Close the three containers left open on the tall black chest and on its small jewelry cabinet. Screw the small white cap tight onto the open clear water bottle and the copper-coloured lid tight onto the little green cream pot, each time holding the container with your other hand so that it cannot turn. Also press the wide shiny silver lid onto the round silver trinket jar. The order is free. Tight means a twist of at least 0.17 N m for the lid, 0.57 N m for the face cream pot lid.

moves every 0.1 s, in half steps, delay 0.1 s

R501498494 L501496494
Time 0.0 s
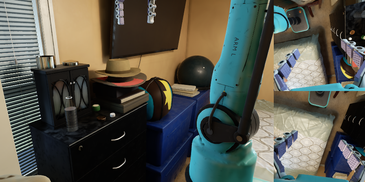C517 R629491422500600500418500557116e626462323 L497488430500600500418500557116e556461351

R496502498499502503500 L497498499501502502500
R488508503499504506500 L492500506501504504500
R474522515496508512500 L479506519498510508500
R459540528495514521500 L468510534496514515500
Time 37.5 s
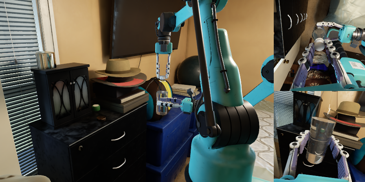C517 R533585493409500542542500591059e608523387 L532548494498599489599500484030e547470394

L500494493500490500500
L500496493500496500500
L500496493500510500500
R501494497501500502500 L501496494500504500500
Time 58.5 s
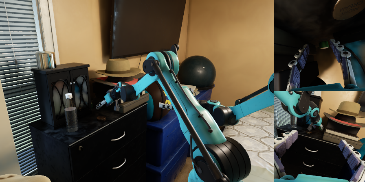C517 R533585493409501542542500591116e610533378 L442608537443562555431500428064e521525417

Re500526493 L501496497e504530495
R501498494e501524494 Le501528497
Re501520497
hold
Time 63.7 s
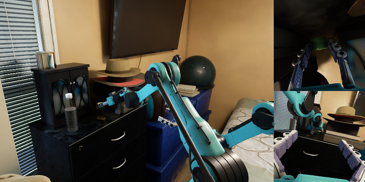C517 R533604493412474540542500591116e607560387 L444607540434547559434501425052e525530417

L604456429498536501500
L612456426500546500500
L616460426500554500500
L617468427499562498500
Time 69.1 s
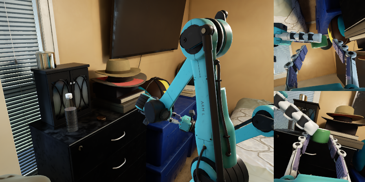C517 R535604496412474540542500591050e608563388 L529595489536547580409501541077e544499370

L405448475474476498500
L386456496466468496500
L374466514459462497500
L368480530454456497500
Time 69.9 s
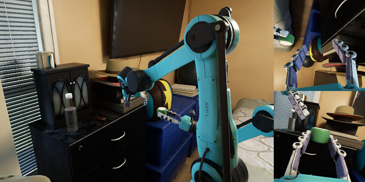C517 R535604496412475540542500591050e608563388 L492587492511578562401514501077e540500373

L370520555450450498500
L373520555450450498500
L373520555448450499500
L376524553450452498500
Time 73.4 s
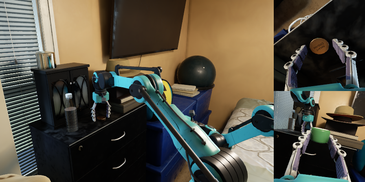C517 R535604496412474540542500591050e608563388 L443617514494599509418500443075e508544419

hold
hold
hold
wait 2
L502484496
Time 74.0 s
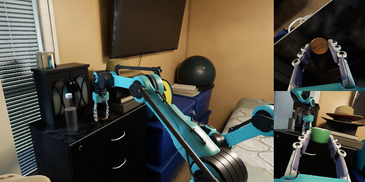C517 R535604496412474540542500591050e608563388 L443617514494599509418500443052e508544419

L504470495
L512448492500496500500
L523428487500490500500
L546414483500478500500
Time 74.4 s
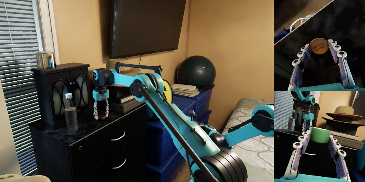C517 R535604496412474540542500591050e608563388 L445611513494599508419500441052e509542418

L569408480500464500500
L592410478500448500500
L608414477500432500500
L620422477500416500500
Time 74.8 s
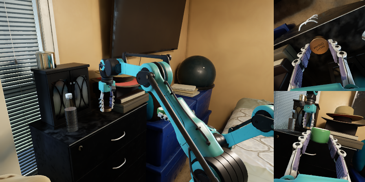C517 R535604496412474540542500591050e608563388 L455598511492599507433500426052e515532415

L626430475500404500500
L630438474500392500500
L633444472500384500500
L636454472502380499500
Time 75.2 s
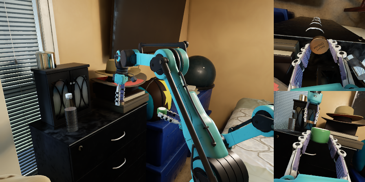C517 R535604496412474540542500591050e608563388 L478586507489599501489500401052e529518407

L638462471501380497500
L639474473501382497500
L641484472499384498500
L638496471499388498500
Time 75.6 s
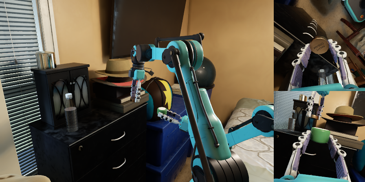C517 R535604496412474540542500591050e608563388 L501582503491599495553501415052e538513403

L632502473500392500500
L621510475502402499500
L608516477502414499500
L590522480501428497500
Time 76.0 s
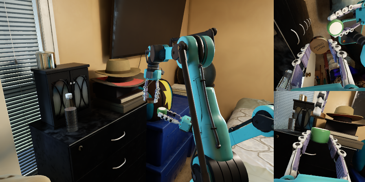C517 R535604496412474540542500591050e608563388 L522584499495599491590501457052e545510399

L574524484499442498500
L554520487499456498500
L539514490499470498500
L522506493
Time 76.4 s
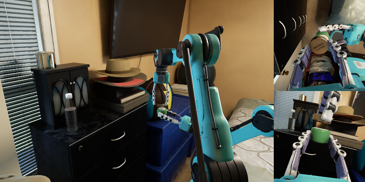C517 R535604496412474540542500591050e608563388 L532588497498599490599500484052e547509398

hold
hold
L502496496
hold
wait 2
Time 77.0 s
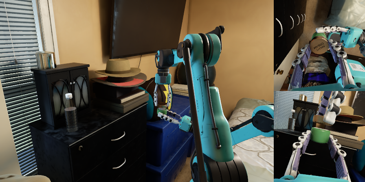C517 R535604496412474540542500591050e608563388 L533588497499599489599500487052e547509398

L501504497
L501512497
L501516497
L501512497501502502500
L501506497501522502500
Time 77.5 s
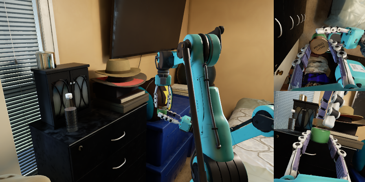C517 R535604496412474540542500591050e608563388 L533591497499599489599500487052e547509399

L502500496500548500500
L502500496500582500500
L502500496500608500500
L502500496500626500500
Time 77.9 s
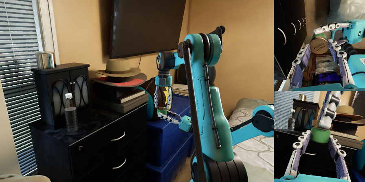C517 R535604496412474541542500591050e608563388 L533591497495599491588500452052e548509398

L499500496500634500500
L499500496500636500500
L499500496500636500500
L499500496500636500500
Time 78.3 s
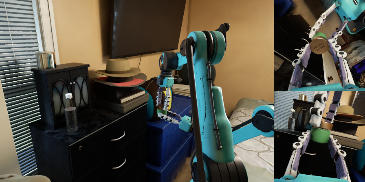C517 R535604496412474541542500591050e608563388 L533591497490599497532500405052e549507394

L501500494500636500500
L499500496500636500500
L499500496500636500500
L499500496500636500500
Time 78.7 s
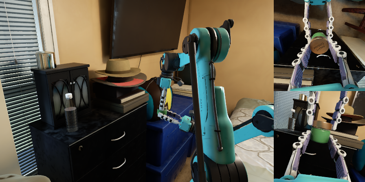C517 R535604496412475541542500591050e608563388 L533592497491599505458500409052e549504389

L499500496500636500500
L499500496498636501500
L499500496498636501500
L499500496500636500500
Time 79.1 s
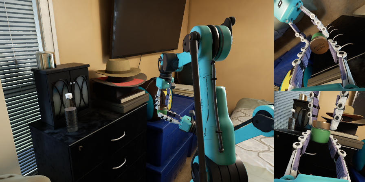C517 R535604496412475541542500591050e608563388 L533592497496599510407500463052e549503387

L501500497500636500500
L499500498500636500500
L499500498500636500500
L499500498500636500500
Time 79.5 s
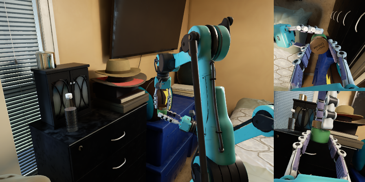C517 R535604496412475541542500591050e608563388 L533592497503599510404500528052e548504387

L499500496501636502500
L501500497501636502500
L501500497501632502500
L501500497500614500500
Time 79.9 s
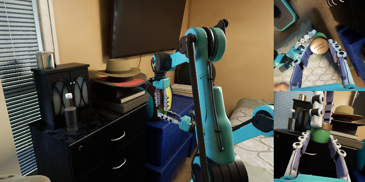C517 R535604496412474541542500591050e608563388 L533592497510599505458500591052e546505391

L501500497500588500500
L501500497500554500500
L499500496500530500500
hold
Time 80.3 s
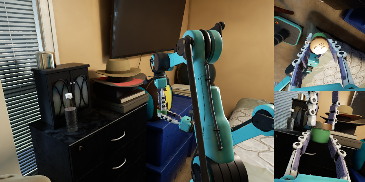C517 R535604496413474543544500590050e608562387 L533592497511599501493500600052e546506393

hold
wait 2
L501500497501506502522
hold
hold
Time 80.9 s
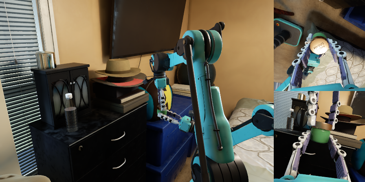C517 R535604496413475543544500590050e608562387 L533592497511599501495500600052e545506393

hold
hold
hold
hold
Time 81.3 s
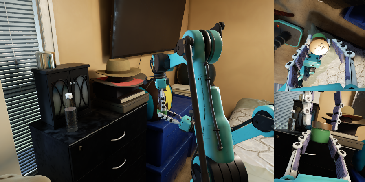C517 R535604496412474540542500591050e608563388 L533593497510599501497499600074e546506393

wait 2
L499496496500492493500
L499496496501484484500
L498496494504470473500
L498498494508458463500
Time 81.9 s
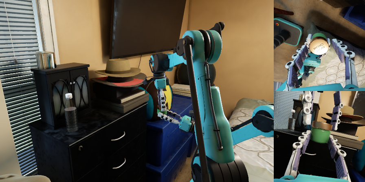C517 R535604496412474540542500591050e608563388 L533593497513599501494500600074e545506393

L498498494512450453500
L498498494517444450500
L498496494519442450500
L498498494522442451500
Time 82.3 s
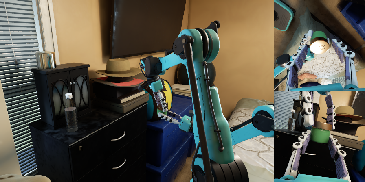C517 R535604496412474540542500591050e608563388 L533593497534593513468499595074e542505390

L498498494526442453500
L498498494532444454500
L500498493535444459500
L500498490537444462500
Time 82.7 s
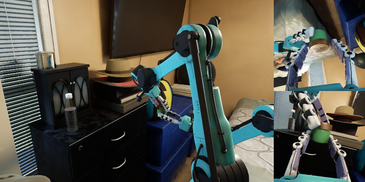C517 R535604496412474540542500591050e608563388 L532594496550575543436499577074e541502380

L502498492540444466500
L502500492540446470500
L502498492535454476500
L500498493526466482500
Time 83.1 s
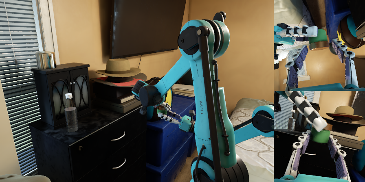C517 R535604496412474540542500591050e608563388 L533594496544553572415499553074e542501376

L501496494515480490500
hold
L501496497
hold
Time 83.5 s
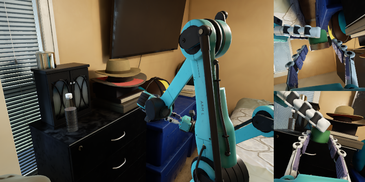C517 R535604496412474540542500591050e608563388 L532594495538544582409500542074e542501376

hold
L499496496500500500466
hold
hold
hold
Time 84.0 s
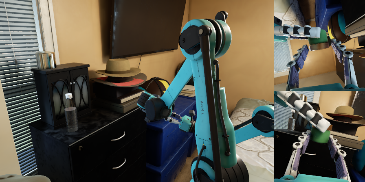C517 R535604496412474540542500591050e608563388 L532594495538544581409500542054e542501376

hold
hold
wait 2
R501496497500500500530
hold
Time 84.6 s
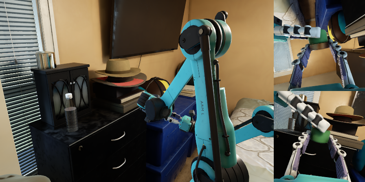C517 R535604496412474540542500591052e608563388 L532594495538544581409500542053e542501376

hold
hold
hold
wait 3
R501496494500500500536 L489496502
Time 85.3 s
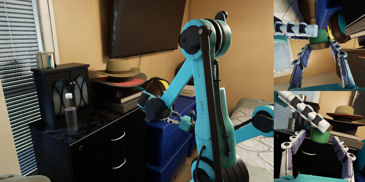C517 R535604496412474540542500591080e608563388 L532594495538544581409500542053e542501376

L475494510
L447492522
L423492533501498502500
L403494542501488502500
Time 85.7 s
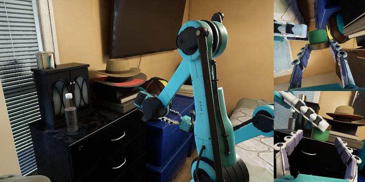C517 R535604496412474541542500591116e608563388 L526594498538544581409500542053e539502379

L389498547503476501500
R501494497 L378504552502456499500
L369508553500440500500
L364512556500426500500
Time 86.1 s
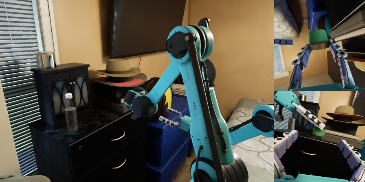C517 R535604496412474541542500591116e608562388 L506595507522544587403500524053e534504384

L363514555501420502500
L365512554501420502500
L370510550501420502500
L375508551501424502500
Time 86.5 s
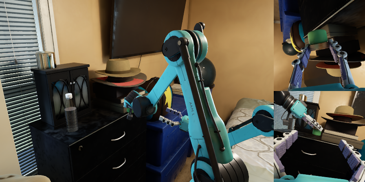C517 R535604496412474541542500591116e608562388 L484599517482545588402500480053e533508391

L381508550503428501500
L383510556504430502500
L382516561504434502500
L382520568504438502500
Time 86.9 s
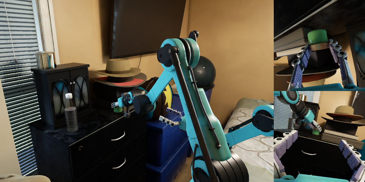C517 R535604496412474541542500591116e608562388 L464602526450545574417500444053e531515403

L387524572504446502500
L395522569502458503500
L404518565501472502500
L414510559501484502500
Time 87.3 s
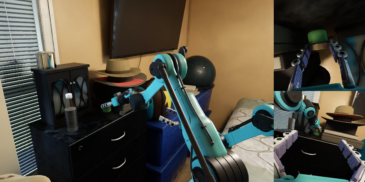C517 R535604496412474541542500591116e608562387 L446607538433544559434500425053e526528416

L419504555
L422502553
L426500551
L432500546
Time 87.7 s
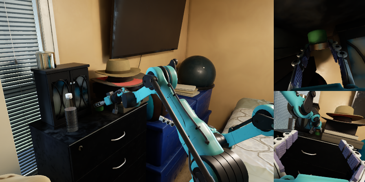C517 R535604496412474541542500591116e608562387 L433609548431544557437500423053e520540423

L441500541
L451500531
L465502524
L477502516
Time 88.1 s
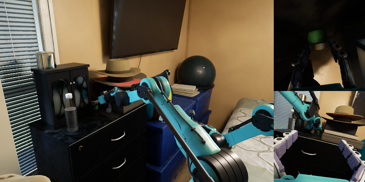C517 R535604496412474541542500591116e608562387 L424610554431544557436500423053e515550427

L484502508
L492500503
hold
hold
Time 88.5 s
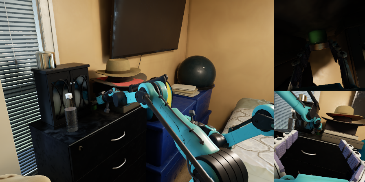C517 R535604496412474541542500591116e608562387 L422611556431544557436500423053e514554428

hold
L501496497500498500510
hold
hold
hold
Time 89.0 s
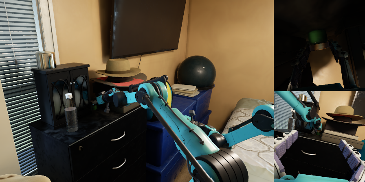C517 R535604496412474541542500591116e608562387 L422611556430544557437500422063e514554428

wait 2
L504494492
L513492487
L524490479
L537488470
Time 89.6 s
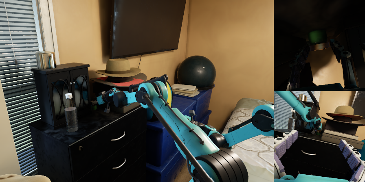C517 R535604496412474541542500591116e608562387 L423611555430544557437500422063e515551427

L554488458
L567486449
L577484443
L584482438
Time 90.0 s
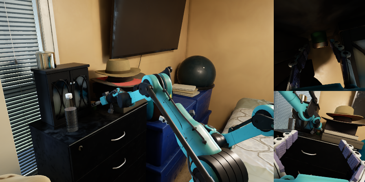C517 R535604496412474540542500591116e608562387 L430610550430543557437500422063e518543424

L585478433
L588474430
L589466425
L588456420
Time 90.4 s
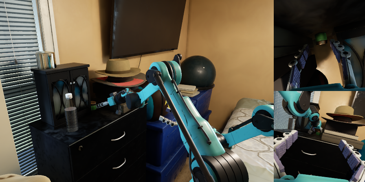C517 R535604496412474540542500591116e608562388 L445606538430543557437500422063e527527416

L586448417
L580446419
L566454433
L548464450
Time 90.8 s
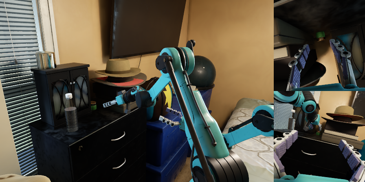C517 R535604496412474540542500591116e608562388 L459599525430543557437500422063e534516405

L527478469
hold
hold
hold
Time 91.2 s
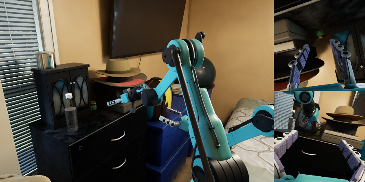C517 R535604496412474540542500591116e608562388 L463596521430544557437500422063e536513402

hold
hold
hold
hold
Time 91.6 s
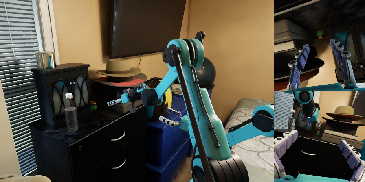C517 R535604496412474541542500591116e608562388 L464596521430544557437500422063e536513402

hold
hold
hold
hold
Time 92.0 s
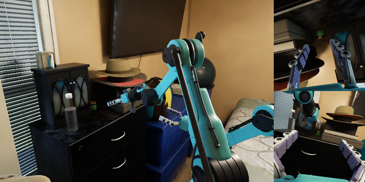C517 R535604496412474541542500591116e608562388 L464596521430544557437500422063e536513402

done
